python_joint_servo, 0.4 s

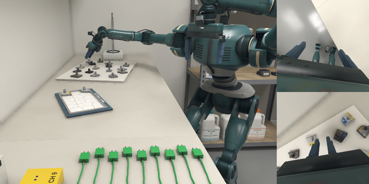R joints 99 108 -89 72 -119 70 41, 237 -841 84, 16 -58 -80, -96 -27 0, 24. L joints 126 27 -104 81 -59 98 -128, 480 129 226, 0 0 -100, 0 -100 0, 110. Torso joints 247. Base. Camera 1292 534 391, -72 -62 -31, -66 75 0
right.servo_j([1.731, 1.881, -1.557, 1.259, -2.076, 1.215, 0.714])
right.gripper.move(0.024)
left.servo_j([2.191, 0.470, -1.820, 1.412, -1.038, 1.706, -2.233])
left.gripper.move(0.110)
torso.move(0.247)
base.move(0.000, 0.000, 0.000)

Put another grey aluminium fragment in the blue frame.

right.servo_j([1.707, 1.896, -1.552, 0.984, -2.033, 1.067, 0.548])
